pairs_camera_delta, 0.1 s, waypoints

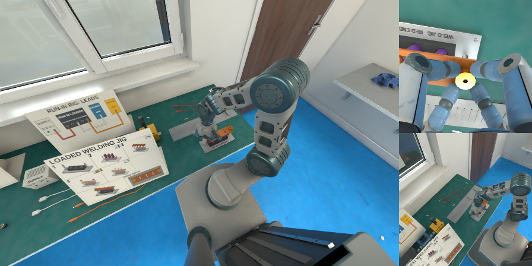R 35 32 774, 0 54 84, -99 -13 8, 26, tips 0 -23 155, 22 0 156, 0 22 156, -23 0 156. Base. Head -23 57. Camera 768, 0 -54 -84

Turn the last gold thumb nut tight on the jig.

position x=+0 y=+0 z=+0 rotation rx=+0.0 ry=-16.2 rz=-25.3 grip=-1 thumb thumb_x=+0 thumb_y=+0 thumb_z=+0 index index_x=-1 index_y=+0 index_z=+0 middle middle_x=+0 middle_y=-1 middle_z=+0 ring ring_x=+1 ring_y=+0 ring_z=+0 | base forward=+0 left=+0 turn_left=+0.0 | head pan=+0.3 tilt=-0.7
